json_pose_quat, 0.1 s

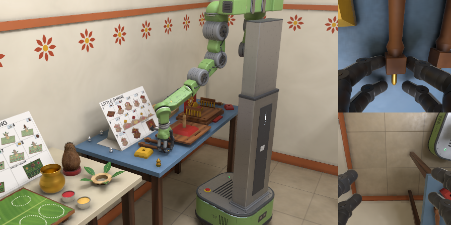R 180 -562 266, 0 0 -100, -26 97 0, 93, tips 18 -55 147, 18 55 147, -18 54 147, -18 -54 147. L 100 571 19, 5 -17 -98, 29 -94 17, 22, tips 18 19 147, 18 -19 147, -18 -17 147, -18 18 146. Base. Camera -1184 1826 895, 67 -66 -34, -70 -71 0
{"right": {"position": [0.180, -0.562, 0.266], "rotation": [0.000, 0.130, -0.991, -0.001], "gripper": 0.093, "thumb": [0.018, -0.055, 0.147], "index": [0.018, 0.055, 0.147], "middle": [-0.018, 0.054, 0.147], "ring": [-0.018, -0.054, 0.147]}, "left": {"position": [0.100, 0.571, 0.019], "rotation": [0.087, 0.985, 0.147, 0.013], "gripper": 0.022, "thumb": [0.018, 0.019, 0.147], "index": [0.018, -0.019, 0.147], "middle": [-0.018, -0.017, 0.147], "ring": [-0.018, 0.018, 0.146]}, "base": [0.000, 0.000, 0.000]}

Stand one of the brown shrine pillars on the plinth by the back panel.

{"right": {"gripper": 0.094, "middle": [-0.018, 0.055, 0.147], "ring": [-0.018, -0.055, 0.147]}, "left": {"position": [0.100, 0.571, 0.021], "gripper": 0.007, "thumb": [0.019, 0.017, 0.146], "index": [0.018, -0.014, 0.145], "middle": [-0.018, -0.014, 0.146], "ring": [-0.018, 0.016, 0.145]}}
